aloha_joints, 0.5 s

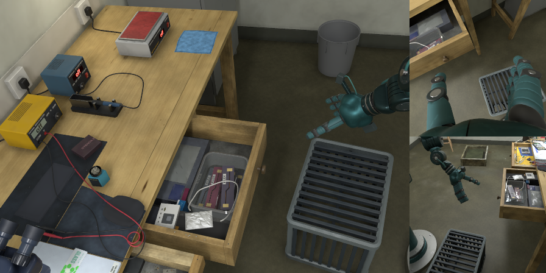R joints -15 40 127 22 -26 134, 628 38 166, 69 -17 -70, -38 -91 -16, 126, tips 0 -76 145, 35 74 147, 12 74 147, -12 74 147, -35 74 147. Camera 621 878 1014, 29 -62 -73, -95 -29 -13
[-0.256, 0.691, 2.212, 0.392, -0.459, 2.338, 1.00, 0.000, -0.076, 0.145, 0.035, 0.074, 0.147, 0.012, 0.074, 0.147, -0.012, 0.074, 0.147, -0.035, 0.074, 0.147]

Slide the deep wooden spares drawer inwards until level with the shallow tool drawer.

[-0.405, 0.739, 2.025, 0.308, -0.236, 2.339, 1.00, 0.000, -0.076, 0.145, 0.035, 0.074, 0.147, 0.012, 0.074, 0.147, -0.012, 0.074, 0.147, -0.035, 0.074, 0.147]
